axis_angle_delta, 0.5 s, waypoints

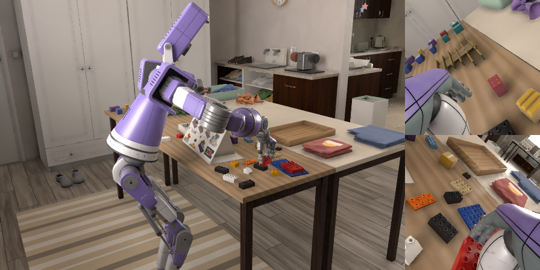R 444 -264 882, 0 0 -100, 79 61 0, 58, tips 15 11 124, 24 84 125, 6 84 125, -10 41 57. L 377 701 889, 0 0 -100, 21 -98 0, 96, tips 15 12 123, 21 -106 124, 4 -106 125, -13 -107 122. Base. Camera -250 -1687 1498, 26 92 -30, 96 -28 -3

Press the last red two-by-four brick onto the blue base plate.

right position: 11.4 6.1 0.2; rotation: 0.00 0.00 -1.00 25.9; gripper: 4.3; thumb: 0.2 2.8 -0.5; index: -0.1 -1.5 -0.2; middle: 0.0 -1.4 -0.3; ring: -0.1 0.2 -0.2
left position: 0.1 0.0 -0.1; rotation: -0.57 0.79 -0.23 0.1
base: 0.0 0.0 0.0
